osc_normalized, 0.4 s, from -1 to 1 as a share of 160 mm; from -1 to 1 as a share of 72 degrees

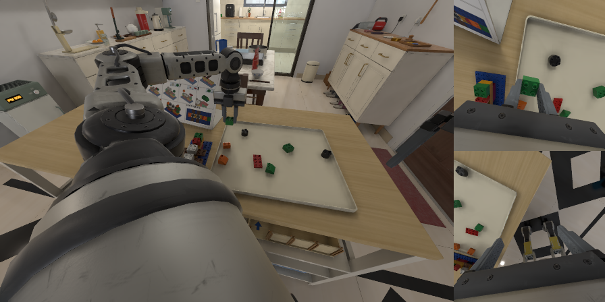R 402 27 263, 0 0 -100, 0 -100 0, 110. L 338 527 112, 1 1 -100, 77 -64 0, 31. Base. Head 62 44. Camera 79 72 446, 34 63 -70, 88 -47 0

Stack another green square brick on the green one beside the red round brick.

[0.000, 0.000, 0.000, 0.000, 0.000, 0.000, -1.00, -0.624, 0.115, -0.015, -0.002, 0.001, 0.038, 1.00, 0.000, 0.000, 0.000, 0.000, 0.000]
